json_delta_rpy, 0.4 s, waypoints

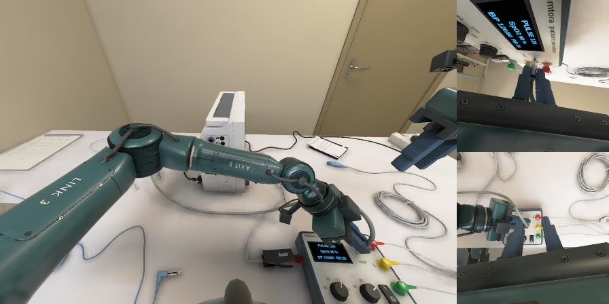R 343 -298 259, 18 3 -98, 19 -98 0, 30. L 294 -264 81, -30 -72 -62, 92 -39 2, 11. Base. Camera 116 5 424, 82 4 -56, 5 -100 0

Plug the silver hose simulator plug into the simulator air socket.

{"right": {"position": {"x": 1.0, "y": -1.0, "z": -0.4}, "rotation": {"roll": 0.1, "pitch": 0.1, "yaw": 0.0}}, "left": {"position": {"x": -0.3, "y": 0.1, "z": -18.8}, "rotation": {"roll": 1.7, "pitch": -0.4, "yaw": -0.1}, "grip": 0.00}}
